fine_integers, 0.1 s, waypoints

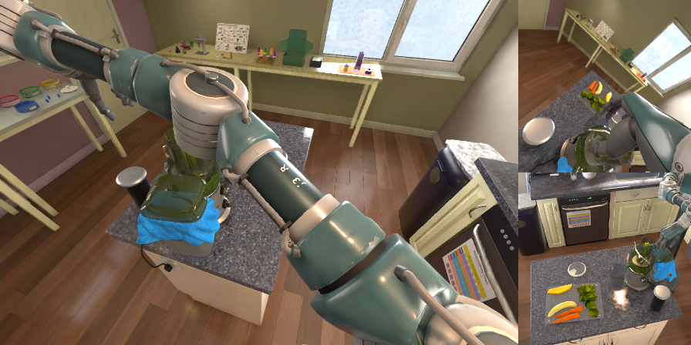R 721 41 467, 5 -5 -100, 76 -65 7, 48, tips 15 15 125, 24 78 126, 6 78 125, -10 41 66, -21 39 60. Base. Head -28 45. Camera 127 -37 724, 62 -34 -71, -47 -88 0
72102,4069,46718,27988,12853,389,4773,1462,1525,12476,2448,7793,12597,639,7805,12542,-1005,4054,6583,-2114,3932,5986,0,0,0,-4932,7841

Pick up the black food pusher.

72052,3965,46762,27994,12855,401,4754,1469,1453,12478,2444,7799,12595,635,7827,12538,-1008,4051,6524,-2172,3910,5913,2080,6690,-895,-5006,7837
